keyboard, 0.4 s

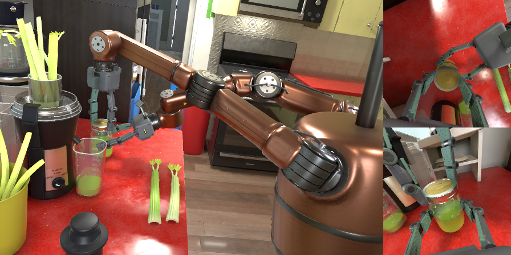R -246 508 973, -89 38 -27, -29 0 96, 78. L -250 434 972, 0 100 -1, 83 0 -56, 72. Camera 569, 6 39 92, 99 -15 0

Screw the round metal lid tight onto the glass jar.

R> x9 L> f2 e38 x8
